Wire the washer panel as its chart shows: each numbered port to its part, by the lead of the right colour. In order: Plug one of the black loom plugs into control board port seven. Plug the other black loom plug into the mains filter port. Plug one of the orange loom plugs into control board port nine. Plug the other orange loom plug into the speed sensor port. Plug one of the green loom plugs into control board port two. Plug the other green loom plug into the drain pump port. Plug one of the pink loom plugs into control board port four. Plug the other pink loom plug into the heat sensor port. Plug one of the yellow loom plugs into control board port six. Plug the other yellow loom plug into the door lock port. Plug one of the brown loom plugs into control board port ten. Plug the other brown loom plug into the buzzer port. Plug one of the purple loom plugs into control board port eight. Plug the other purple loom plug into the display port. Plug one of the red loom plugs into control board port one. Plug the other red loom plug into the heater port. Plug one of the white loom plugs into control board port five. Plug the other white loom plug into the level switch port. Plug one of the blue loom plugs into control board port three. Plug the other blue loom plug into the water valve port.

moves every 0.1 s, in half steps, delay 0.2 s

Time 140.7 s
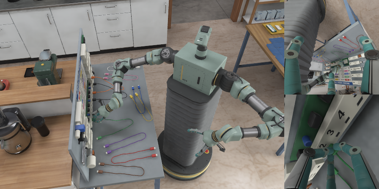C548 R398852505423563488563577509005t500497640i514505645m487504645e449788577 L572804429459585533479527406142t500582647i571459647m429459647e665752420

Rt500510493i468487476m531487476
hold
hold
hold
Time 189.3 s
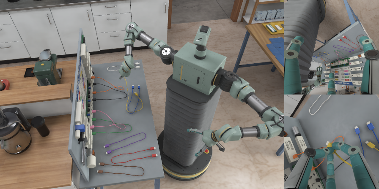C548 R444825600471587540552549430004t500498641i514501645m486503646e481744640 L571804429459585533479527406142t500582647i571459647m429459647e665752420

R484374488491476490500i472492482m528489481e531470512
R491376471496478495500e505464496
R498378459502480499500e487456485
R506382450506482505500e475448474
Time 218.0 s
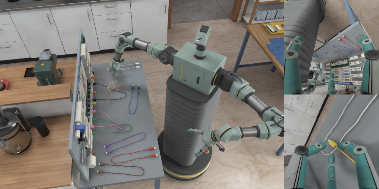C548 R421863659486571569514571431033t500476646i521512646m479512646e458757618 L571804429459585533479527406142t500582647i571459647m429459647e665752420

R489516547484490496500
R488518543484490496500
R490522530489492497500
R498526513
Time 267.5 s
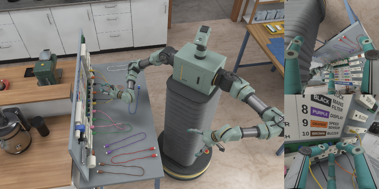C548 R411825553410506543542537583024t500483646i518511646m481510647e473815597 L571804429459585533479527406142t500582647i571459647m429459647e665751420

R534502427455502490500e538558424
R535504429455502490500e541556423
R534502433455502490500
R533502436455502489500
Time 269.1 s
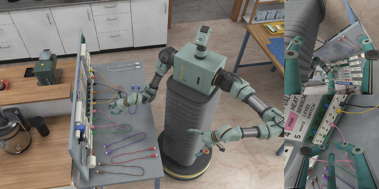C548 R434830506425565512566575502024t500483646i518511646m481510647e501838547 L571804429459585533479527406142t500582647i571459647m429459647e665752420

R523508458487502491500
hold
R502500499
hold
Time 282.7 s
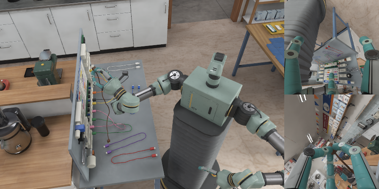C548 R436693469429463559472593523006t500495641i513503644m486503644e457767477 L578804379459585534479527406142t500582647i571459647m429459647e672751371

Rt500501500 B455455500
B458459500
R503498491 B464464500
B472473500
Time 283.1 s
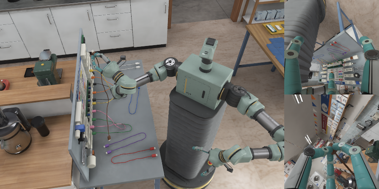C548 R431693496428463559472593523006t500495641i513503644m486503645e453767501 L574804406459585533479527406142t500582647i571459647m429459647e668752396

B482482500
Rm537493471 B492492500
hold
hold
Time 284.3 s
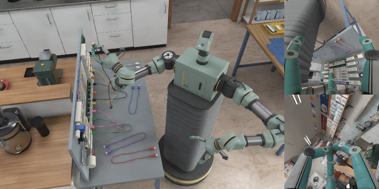C548 R430693507428463559472593523006t500495642i513503644m486503644e452767513 L573804417459585533479527406142t500582647i571459647m429459647e666752408

hold
Rt500499501
R502500512
R515516535504506505500m538493471
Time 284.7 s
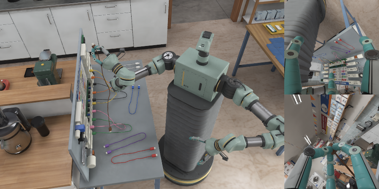C548 R430693506428463559472593523006t500495642i513503644m486503644e452767513 L573804416459585533479527406142t500582647i571459647m429459647e667752408

R528532558509512510500
R531540568510514512500
R522540565507510508500
R512540555504506505500
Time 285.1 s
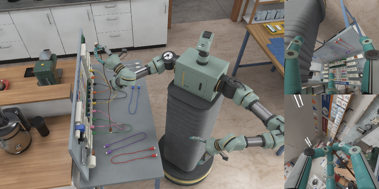C548 R434698513433457561469590529006t500495642i513503644m486503645e449772521 L573804416459585533479527406142t500582647i571459647m429459647e667752408

R506542548
R503544545500504500500
R499550546500504500500
R496560556499508498500
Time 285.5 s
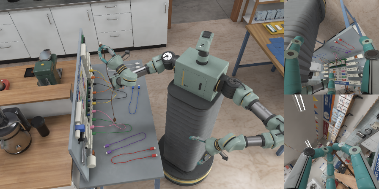C548 R435705522436455562467589531006t500495642i513503644m486503645e448779531 L573804416459585533479527406142t500582647i571459647m429459647e667752408

R494570564499508498500
R492578571499510496500e523574568
R488584572498508494500
R483588568495508491500
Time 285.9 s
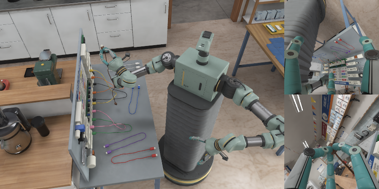C548 R434718533438455565470589533006t500495642i513503644m486503645e450790543 L573804416459585533479527406142t500582647i571459647m429459647e666752408

R478592565494506487500t500498501
R472594561492504486500
R467598556491502484500
R459600552490500480500t500499501
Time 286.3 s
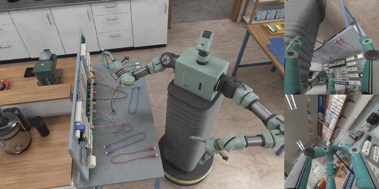C548 R431734544438461568477592532007t500494642i513503644m486503644e457804556 L573804416459585533479527406142t500582647i571459647m429459647e666751408

R456600549489500476500
R456600547486498473500
R458602546485496471500
R461600545485492471500e551544531
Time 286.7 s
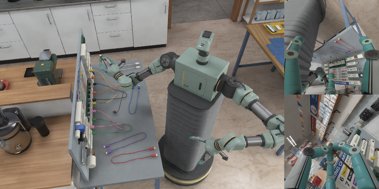C548 R423753553434474570489596526007t500494642i513503644m486503644e467816564 L573804416459585533479527406142t500582647i571459647m429459647e666751408

R465598544485488471500
R467594543485484471500
R469592543485482471500
R472594544483478470500
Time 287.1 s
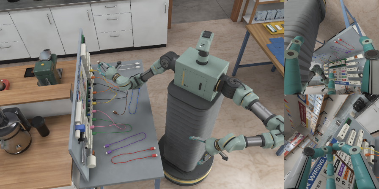C548 R415772561426492567505598517007t500494642i513503644m486503644e477823571 L573804416459585533479527406142t500582647i571459647m429459647e666752408

R475594543483476470500
R484580538486476473500
R490560530487480479500
R495546526488482483500
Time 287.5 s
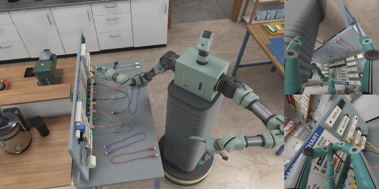C548 R410789568418512555521597510007t500494642i513503644m486503644e487827581 L573804416459585533479527406142t500582647i571459647m429459647e666752408

R497542524489482485500
R498538521489482485500
R500534521490480486500
R502532520490480486500
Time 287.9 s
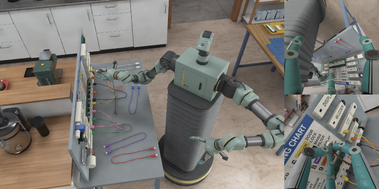C548 R409798572414525545530595506007t500494642i513503644m486503644e494827589 L572804416459585533479527406142t500582647i571459647m429459647e666752408

R503532522490480486500
R500530521490480486500
R500530521490480486500
R501528518490480486500
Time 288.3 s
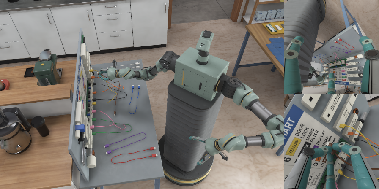C548 R409805575412535532538593504007t500494642i513503644m486503644e500825598 L573804416459585533479527406142t500582647i571459647m429459647e666752408

R501528518490480486500
R501528518490480486500
R501530518490478486500
R501530518490478486500
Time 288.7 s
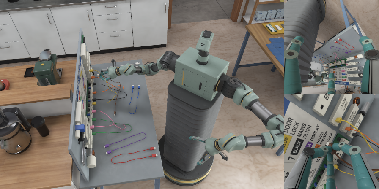C548 R409810577412544518545589504007t500494642i513503644m486503644e505821607 L572804416459585533479527406142t500582647i571459647m429459647e666752408

R501532518490480486500
R499534519492480486500
R499538519492482488500
R499540519494482487500
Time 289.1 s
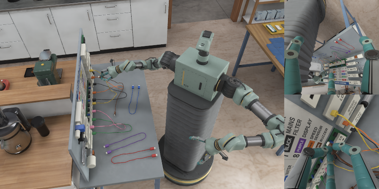C548 R409817580415552504552585505007t500494642i513503644m486503644e510815616 L573804416459585533479527406142t500582647i571459647m429459647e666752408

R499544519492482488500
R492568521493480485500
R484592522494482487500
R474594518495488491500
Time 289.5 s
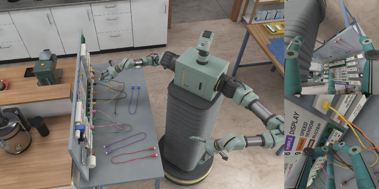C548 R408826583419559492558581508007t500494642i513503644m486503644e514810622 L572804416459585533479527406142t500582647i571459647m429459647e666752408

R470580511
R466564504
R463558501
R454558499t500517488i468486476m532486475
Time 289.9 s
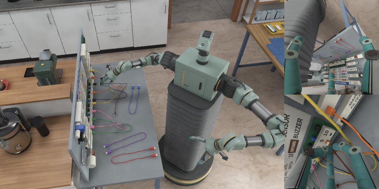C548 R403842585423562486561579509007t500494642i513503644m486503644e513810621 L572804416459585533479527406142t500582647i571459647m429459647e666752408

R448554499
R460538499t500516489m532486476
hold
hold
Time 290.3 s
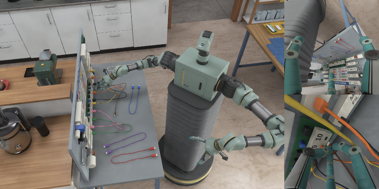C548 R394852584422562486561579509005t500496641i513503644m486502644e506813616 L572804416459585533479527406142t500582647i571459647m429459647e666752408

R502496501
Rm533487475
hold
hold
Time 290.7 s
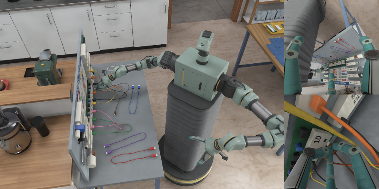C548 R394852585422562486561579509005t500496641i513503644m486502645e505813616 L572804416459585533479527406142t500582647i571459647m429459647e666752408

hold
R495496497
R488494495501500502500
R484494496e483506486
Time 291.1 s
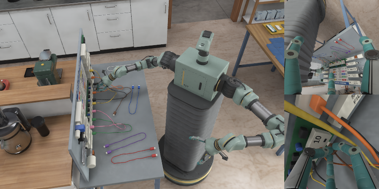C548 R393852584422562487561579509005t500496641i513503644m486502645e505813616 L572804416459585533479527406142t500582647i571459647m429459647e666752408

R484496496
R485498498
R485498498
R487498500
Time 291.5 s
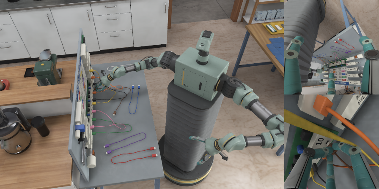C548 R390852583422561487560579509005t500496641i513503644m486502645e503813614 L572804416459585533479527406142t500582647i571459647m429459647e666751408

R487496500
hold
hold
hold
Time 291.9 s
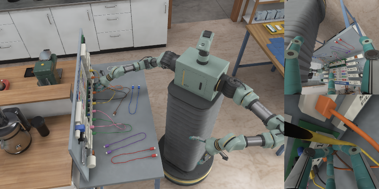C548 R389852583422561487561579509005t500497640i513503644m486503645e501813614 L573804416459585533479527406142t500582647i571459647m429459647e666751408

R487498500
R483498499
R479498498
R477498499
hold
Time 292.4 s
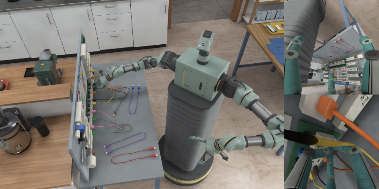C548 R388852583422562487561579509005t500497640i513503644m486503645e500812613 L573804416459585533479527406142t500582647i571459647m429459647e666751408

hold
R494498500
R502498501
R505498503
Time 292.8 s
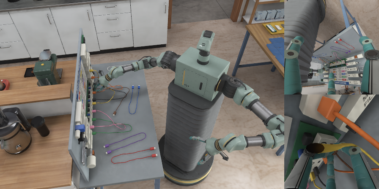C548 R387852583422562487561579510004t500498640i513504645m486504645e499812613 L573804416459585533479527406142t500582647i571459647m429459647e666752408

hold
hold
hold
Rt500498499i483493490m517493490
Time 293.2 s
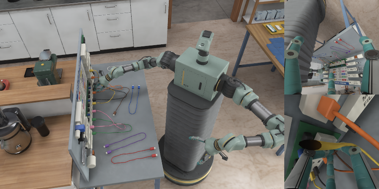C548 R387852583422561487561579509005t500497640i514503645m486503645e500812614 L572804416459585533479527406142t500582647i571459647m429459647e666751408

Rt500489500i507504499m493504499
Rt500490498m493505499
Rt500490498i507506499m494506499
Rt500499500i505505500m492506500
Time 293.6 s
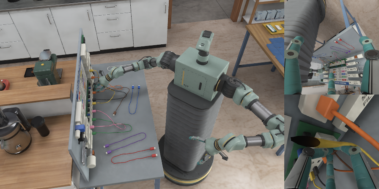C548 R387852583422561487561579509011t500491640i516503644m484503644e500812614 L572804416459585533479527406142t500582647i571459647m429459647e666751408

Rt500504502i500501501m492506502
Rt500506502i498498501m492504504
Rm496501504
Rm501496502
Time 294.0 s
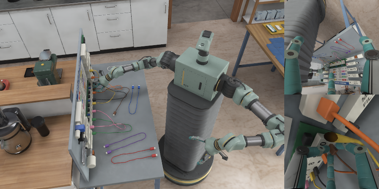C548 R387852583422561487560579509021t500489640i521508644m480508643e500812614 L572804416459585533479527406142t500582647i571459647m429459647e666751408

Ri499499500m503493501
Rm505490500
Rm505490499
Rm503493498
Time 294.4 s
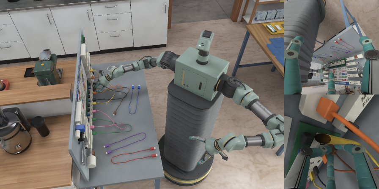C548 R388852583422561487561579509015t500492640i518506645m482505646e500812614 L572804416459585533479527406142t500582647i571459647m429459647e666751408

R500496500m501498497
R502494501m495505499
R509484502m495508499
R522470504m496510499
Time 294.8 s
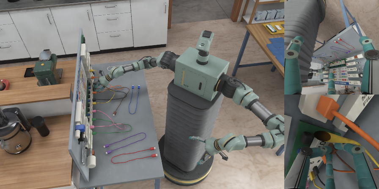C548 R388852583422561487560579509013t500492640i518506645m485501645e500812614 L572804416459585533479527406142t500582647i571459647m429459647e666751408

R546452507m496508499e534496523
R570440510t500497503i498501501m501502501e553492532
R594434513t500494505i498502502m503499503e574490538
R610436517t500493505i497502502m505497502e588484542
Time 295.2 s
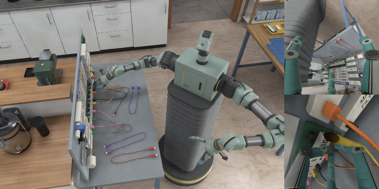C548 R392846584422561487560579509018t500492640i518506645m480511643e506811618 L572804416459585533479527406142t500582647i571459647m429459647e666752408

R620444518t500495503m504498501e599484539
R622456517e606482533
R609468515t500498501m501500501e599484524
R589480513e581486513
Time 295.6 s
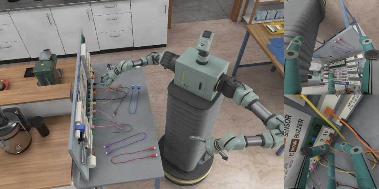C548 R412836587422561487560579509018t500484646i516508647m484508646e523808625 L573804416459585533479527406142t500582647i571459647m429459647e666752408

R555490509
R525496505
R505498503500500500500
hold
